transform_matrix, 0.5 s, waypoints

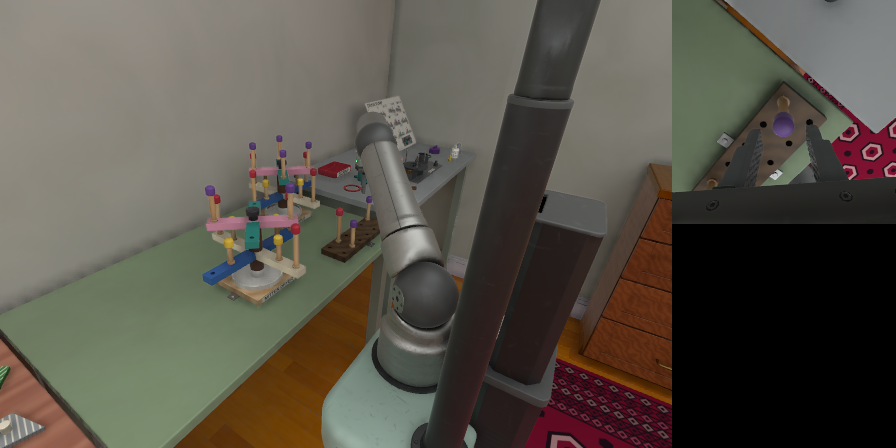R 445 -550 141, -1 1 -100, -71 -71 0, 40. Base. Camera -98 526 618, 48 -75 -46, -83 -55 4
matrix: 0.706 -0.708 -0.007 0.445 -0.708 -0.706 0.006 -0.550 -0.009 0.001 -1.000 0.141; gripper: 0.040
base: 0.000 0.000 0.000

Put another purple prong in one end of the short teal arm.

matrix: 0.705 -0.709 -0.006 0.445 -0.709 -0.705 0.003 -0.550 -0.006 0.002 -1.000 0.099
